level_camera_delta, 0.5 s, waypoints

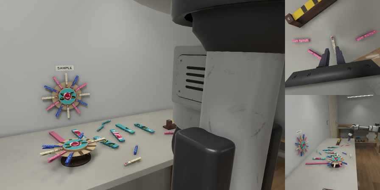R 293 335 924, -8 95 30, 97 0 25, 20. Base. Camera 398, 0 20 98, 100 -2 0

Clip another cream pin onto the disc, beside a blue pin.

R505513504501499500500 B500500500
